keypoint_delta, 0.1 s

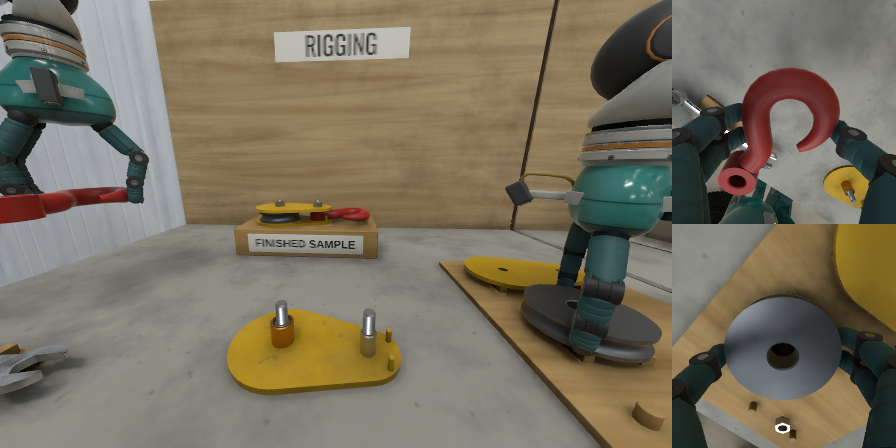R 260 144 209, 0 100 0, 70 0 72, 91, tips 0 -56 146, 12 51 147, -12 52 147. L -323 35 291, 1 100 -1, 81 0 59, 68, tips 0 47 145, 12 -39 147, -12 -38 147. Base. Head 4 14. Camera 175, 0 24 97, 100 0 0

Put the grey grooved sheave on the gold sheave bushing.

R499500499513499512488499487t500527499i500477499m500478499 L500498499488500492512500509t500474496i500521497m500520495 B500500500 E500500
